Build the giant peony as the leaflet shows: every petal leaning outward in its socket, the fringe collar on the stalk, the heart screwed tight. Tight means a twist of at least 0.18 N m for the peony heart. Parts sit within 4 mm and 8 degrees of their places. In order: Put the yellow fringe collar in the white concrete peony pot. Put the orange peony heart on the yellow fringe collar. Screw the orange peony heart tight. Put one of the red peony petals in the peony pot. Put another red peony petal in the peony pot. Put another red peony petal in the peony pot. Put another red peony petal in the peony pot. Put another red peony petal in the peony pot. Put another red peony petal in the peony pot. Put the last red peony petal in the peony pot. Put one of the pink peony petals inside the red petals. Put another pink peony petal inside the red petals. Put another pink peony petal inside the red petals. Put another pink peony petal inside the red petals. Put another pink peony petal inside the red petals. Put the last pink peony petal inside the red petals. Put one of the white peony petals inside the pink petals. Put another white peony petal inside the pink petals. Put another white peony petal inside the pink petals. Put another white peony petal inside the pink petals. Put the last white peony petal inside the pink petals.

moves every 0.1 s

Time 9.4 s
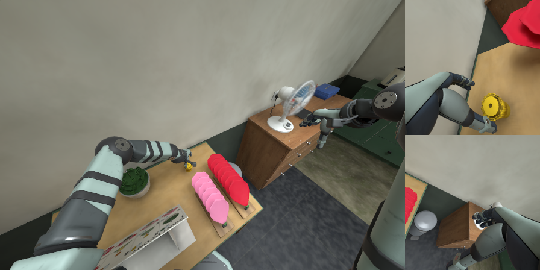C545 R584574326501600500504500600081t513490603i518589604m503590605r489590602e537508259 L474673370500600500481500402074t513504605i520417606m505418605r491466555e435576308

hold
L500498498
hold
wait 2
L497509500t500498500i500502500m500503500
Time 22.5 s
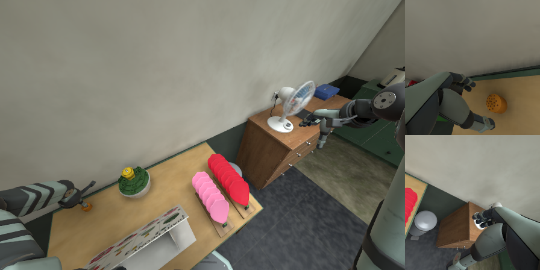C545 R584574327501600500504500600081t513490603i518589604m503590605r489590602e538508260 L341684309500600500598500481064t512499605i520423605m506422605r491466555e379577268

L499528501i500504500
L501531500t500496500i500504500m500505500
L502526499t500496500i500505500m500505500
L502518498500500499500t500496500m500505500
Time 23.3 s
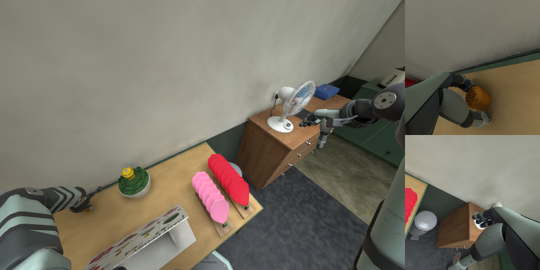C545 R584574326501600500504500600081t513490603i518589604m503590605r489590602e538508260 L341698310501600500598499481043t513490605i520434605m505434605r491466555e385589276

Lt500496500i500505500m500505500
Lt500496500i500506500m500505500
Lt500496500i500506500m500505500
Lt500496500i500506500m500505500
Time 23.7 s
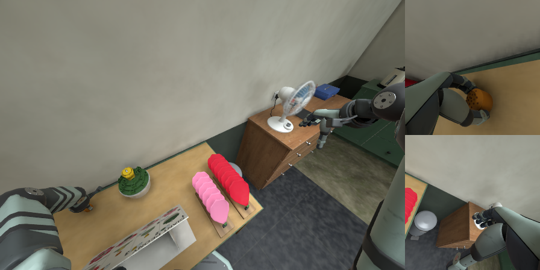C545 R584574326501600500504500600081t513490603i518589604m503590605r489590602e538508260 L341697310500600500598500481033t513486605i520440606m505440605r491466555e385589276

Lt500501500i500501500m500505500
Lt500499500i499502500m500501500
Lt501492499i499504499m500502499r500500499
Lt501484497i499507498m500504498r500500497
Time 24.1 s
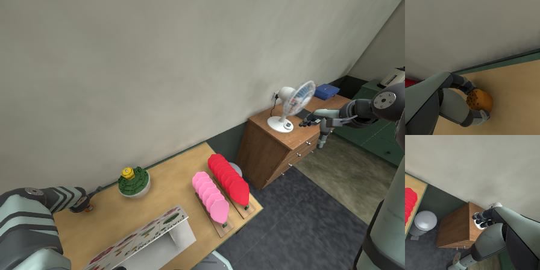C545 R584574326501600500504500600081t513490603i518589604m503590605r489590602e538508260 L341697310500600500598500481031t513486605i520441606m505442605r491466555e385589276

Lt501486497m500505498
Lt501486497i499508498m500506498
Lt501487498i499509498m500507498r500500498
Lr500500498
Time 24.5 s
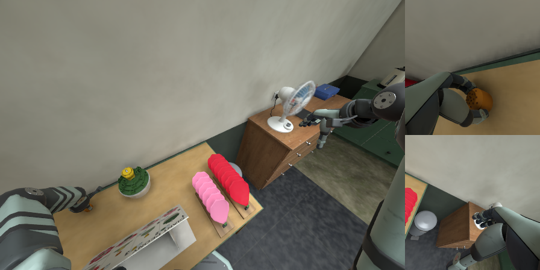C545 R584574326501600500504500600081t513490603i518589604m503590605r489590602e538508260 L341697310500600500598500481030t512484604i520442605m506442605r491466552e385589276

Lr500500498
Lt502485497m499506498r500500498
Lr500499498
Li499509498r500499498
Lt502484497m500506498r500499498
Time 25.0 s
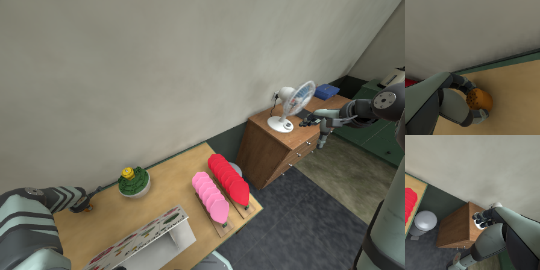C545 R584574326501600500504500600081t513490603i518589604m503590605r489590602e538508260 L341697310500600500598500481029t512484604i521442605m505443605r491465549e385589276

L501495500r500499498
L501489500i498510498m500507498
L500480500t502484497r500499499
L500471500500500501500i498511497
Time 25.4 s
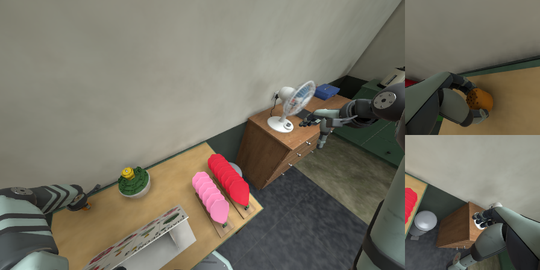C545 R584574326501600500504500600081t513490603i518589604m503590605r489590602e538508260 L341691310500600500598500481029t512484604i520442606m505443605r491464547e383585274

L500470499t502483496
L501474499
L501483499t502482496
L501492499e497498494
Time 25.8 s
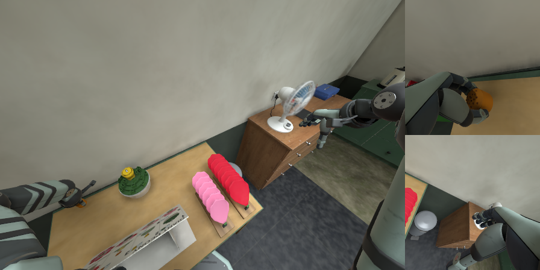C545 R584574327501600500504500600081t513490603i518589604m503590605r489590602e538508260 L341683310500600500598500481029t512484604i520442606m505443605r491464547e379577270

hold
hold
hold
hold
L507490497500499500500
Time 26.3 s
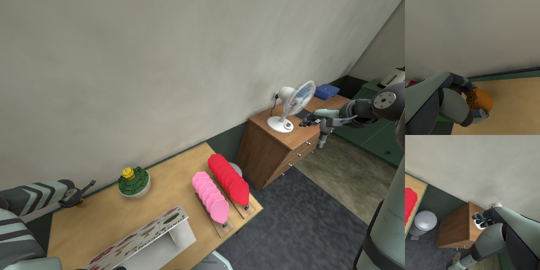C545 R584574326501600500504500600081t513490603i518589604m503590605r489590602e538508260 L341682310500600500598500481029t512484604i520442606m505443605r491464547e379577268

L514481494500497500500
L522470490501495500500
L529461487501492501500
L535455486500490501500
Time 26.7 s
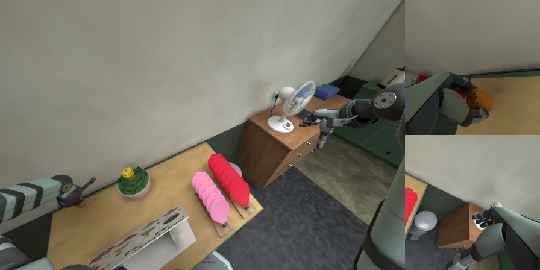C545 R584574326501600500504500600081t513490603i518589604m503590605r489590602e538508260 L348673307500600501599500487029t512484604i520442606m505443605r491464547e375572259

L539450486500489501500
L542450488500487501500e507472512
L544451489500485501500e519452531
L545453491499484501500e532440540
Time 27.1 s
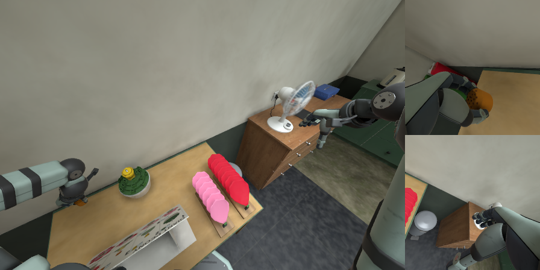C545 R584574327501600500504500600081t513490603i518589604m503590605r489590602e539508260 L368650301499600501600501508029t512484604i520442606m505443605r491464547e378560263

L547458493499484501500e542441540
L548469499499486501500e549451540
L547480507499488500500e555462540
L542493520499489500500e560476542
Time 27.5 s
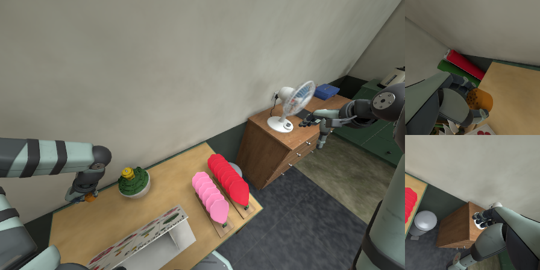C545 R584575326501600500504500600081t513490603i518589604m503590605r489590602e538508260 L387636301496600500596504529029t512484604i520442606m505443605r491464547e398539280

L535503533499490500500e561491541
L526511547499488500500e556509540
L517514555499486500500
L509514553499488500500
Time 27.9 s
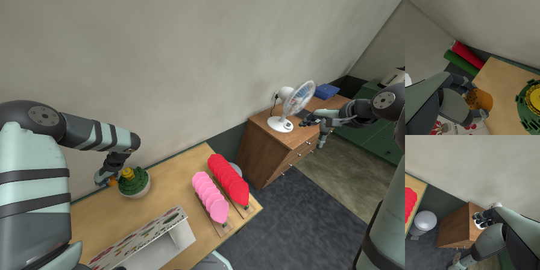C545 R584574327501600500504500600081t513490603i518589604m503590605r489590602e537508260 L398638321495600498589505546029t512484604i520442606m505443605r491464547e421541297

L503513546500491500500
L500510534501494500500e531529519
L499506522501496500500
L500501511
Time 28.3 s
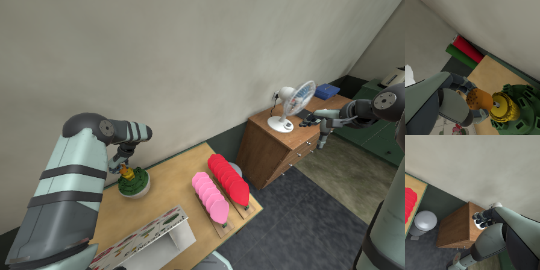C545 R584575326501600500504500600081t513490603i518589604m503590605r489590602e538508259 L399643337496600497583505555029t512484604i520442606m505443605r491464547e434554305

hold
hold
hold
hold
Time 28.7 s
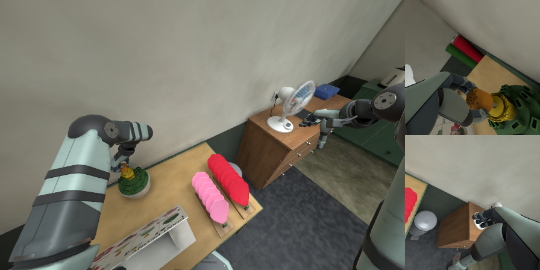C545 R584574326501600500504500600081t513490603i518589604m503590605r489590602e538508259 L399643338496600497583505555029t512484604i520442606m505443605r491464547e434555306

hold
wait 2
L499500498
hold
L500499499
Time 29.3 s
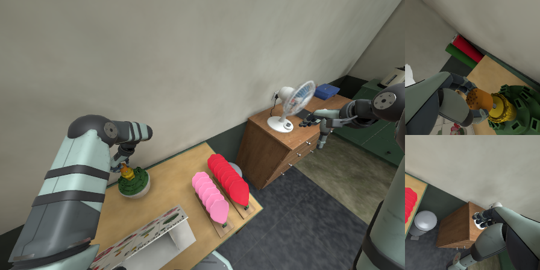C545 R584575326501600500504500600081t513490603i518589604m503590605r489590602e538508259 L399644338496600498583505555029t512484604i520442606m505443605r491464547e434555305

hold
L501500499
L501503499
L500504500500500499500
L500504501
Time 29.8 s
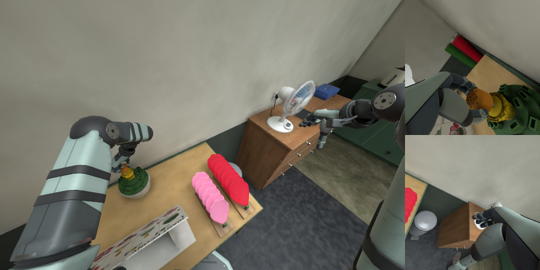C545 R584575326501600500504500600081t513490603i518589604m503590605r489590602e537508259 L399645339496600497583505555029t512484604i520442606m505443605r491464547e434556306

L500505500
L501505499
L501505499
L501505499
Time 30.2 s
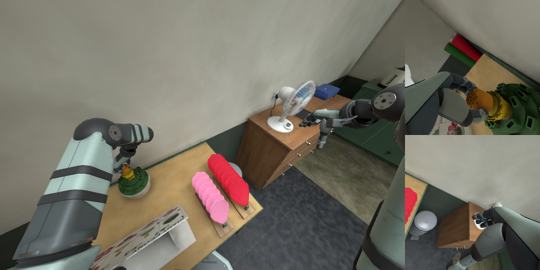C545 R584575326501600500504500600081t513490603i518589604m503590605r489590602e538508259 L399647339497600497583504555029t512484604i520442606m505443605r491464547e435558306

L500505498
L500505498
L500503499
L500501499
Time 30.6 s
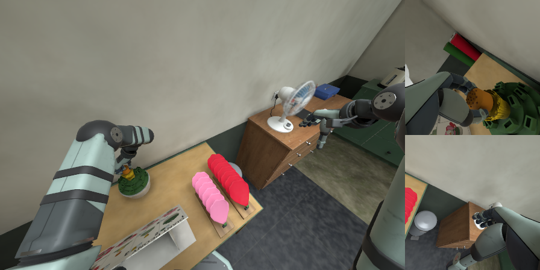C545 R584575326501600500504500600081t513490603i518589604m503590605r489590602e538508259 L399650339497600497583504555029t512484604i520442606m505443605r491464547e435560307

hold
hold
hold
L501499499500506500500t502480495i498513496m500509496
L500499499500518499500t502479495i498514496
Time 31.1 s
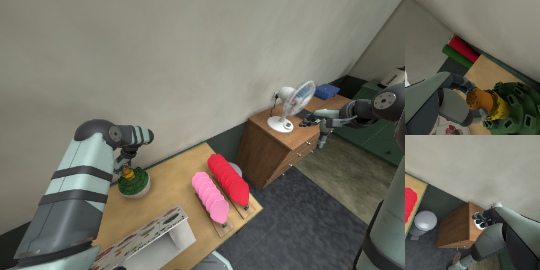C545 R584575326501600500504500600081t513490603i518589604m503590605r489590602e538508259 L399650339497600497587504549028t512483604i520442606m505443605r491464547e434559306

L500499500499531499500
L501499501499542499500
L501499501499547499500t503479495
L502499501499549498500
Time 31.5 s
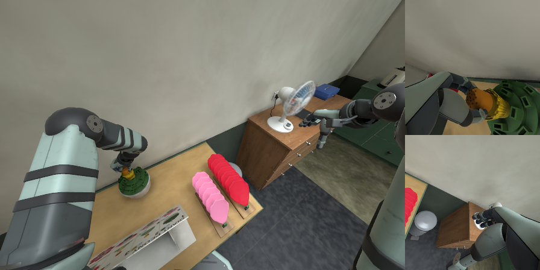C545 R584574326501600500504500600081t513490603i518589604m503590605r489590602e538508260 L398650340497600497599503487028t512483604i520442606m505443605r491464547e430548303

L502499502498549498500
L502498502498549499500
L503498501499549499500
L503499501499549498500
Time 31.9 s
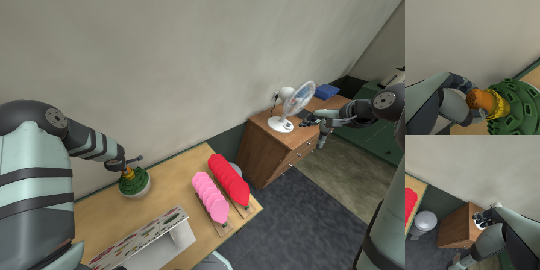C545 R584574326501600500504500600081t513490603i518589604m503590605r489590602e538508260 L398650340496600497564500423028t511483604i520442606m505443605r491464547e421539295

L503499501498549498500
L503499501498549498500
L503499501498549498500
L504499501498550498500
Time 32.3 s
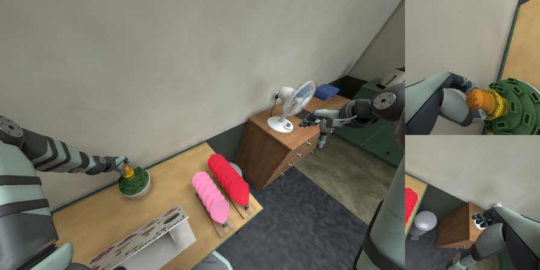C545 R584574326501600500503500600081t513490603i518589604m503590605r489590602e539508260 L399650341497600497494497400029t511484605i520442605m505444605r491464547e406539287

L504499501498550498500
L504499500498549498500
L504499500498549498500
L504499499498549498500t504477494i498511497m500507498
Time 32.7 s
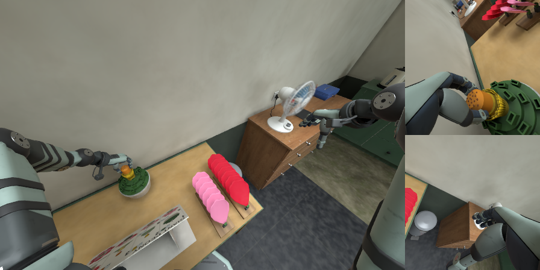C545 R584574326501600500504500600081t513490603i518589604m503590605r489590602e539508260 L400650341498600497427497432029t512485605i520443605m505444604r491464547e400548288

L504499498498545498500
L504499498498538499500
L504499498498530499500
L503499498499521500500
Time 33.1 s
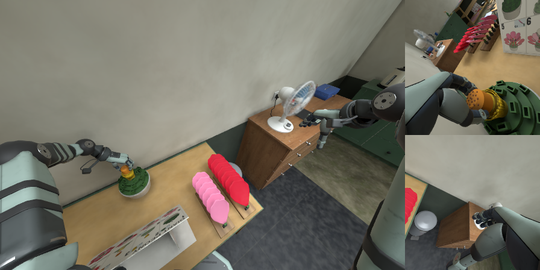C545 R585575326501600500504500600081t513490603i518589604m503590605r489590602e539508259 L400650340499600496402498479029t512485605i520443605m505445604r491464547e399561290

L502500498499512500500
L502500498499505500500
hold
L502499498500500501500
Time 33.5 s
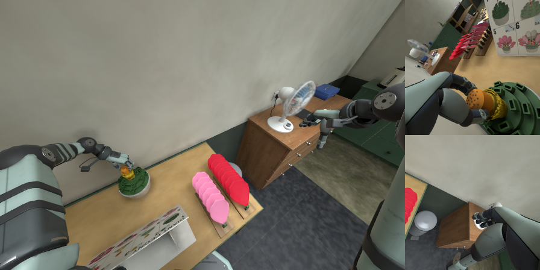C545 R584575326501600500504500600081t513490603i518589604m503590605r489590602e538508259 L400650340499600496401498487029t512485605i520443605m505444605r491464547e398565291

hold
hold
L502500498499496501500t502483497i499508498m500505499
L502500498499491501500t501495500i500502500m500501500
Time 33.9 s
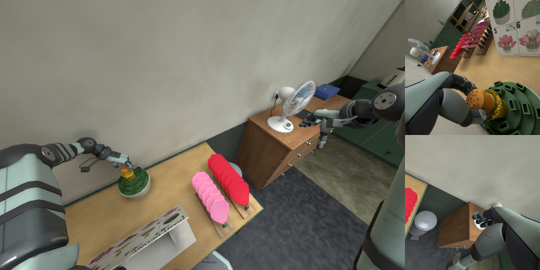C545 R584574326501600500504500600081t513490603i518589604m503590605r489590602e538508259 L400650340498600496401498486029t512485605i520443605m505444605r491464547e398564291

L502499498499481501500t501500500i500499500m500499500
L501499499500471501500t501500500
L501500499500458501500t502500500i500499500m500499500
L501499498500447501500t502500500i500498500m500499500
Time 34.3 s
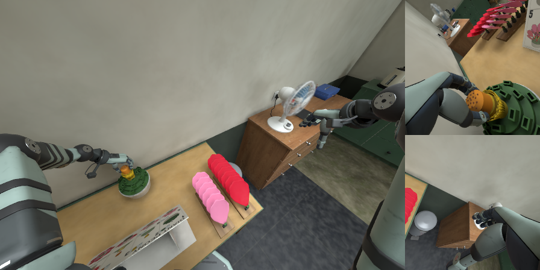C545 R584574326501600500504500600081t513490603i518589604m503590605r489590602e538508259 L400650340500600496422498438033t510488605i520442605m505443605r491464547e399554289

L501498497500442501500t502502500i500496500m500496500
L501498497501442502500t503504499i500492500m500491500r500501503
L500499498501442502500t502507499i500489500m500487500r500502505
L500499498501444502500t500504500m500490500r500502506
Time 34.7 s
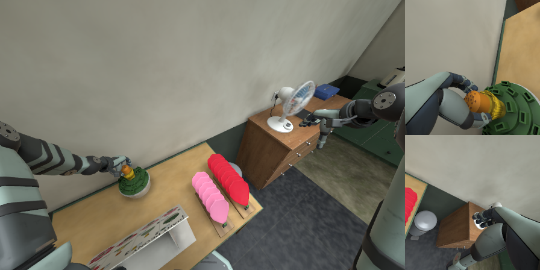C545 R584574326501600500504500600081t513490603i518589604m503590605r489590602e538508260 L400650340502600497499497400048t513493604i520433605m505432605r491465550e403541286

L500499499500448502500t500501500r500501505
L501498499501452501500
R501500499 L502499499501452501500t500498500m501500500r500500502
L502499499500451501500
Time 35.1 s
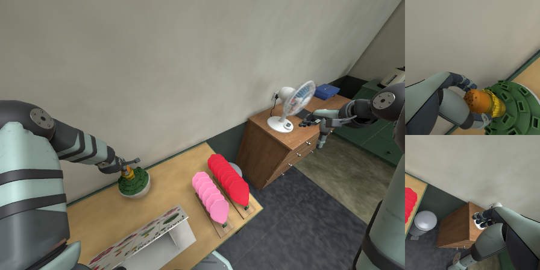C545 R584575326501600500504500600081t513490603i518589604m503590605r489590602e538508260 L400650340502600499561498421051t513493604i520430605m505429605r491466554e417538293

L501500499500450501500r500500501
L500500499500446502500
L500500499499443502500
L500500499500442501500
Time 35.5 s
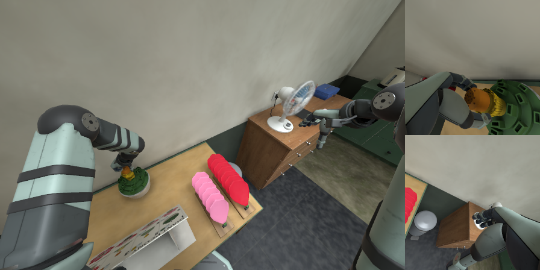C545 R584575326501600500504500600081t513490603i518589604m503590605r489590602e537508260 L399650340500600499600500501050t513492604i520430605m506429605r491466555e429546301

L500500498500447501500
L500500497500457501500
L501500498500470500500
L500500498500486500500
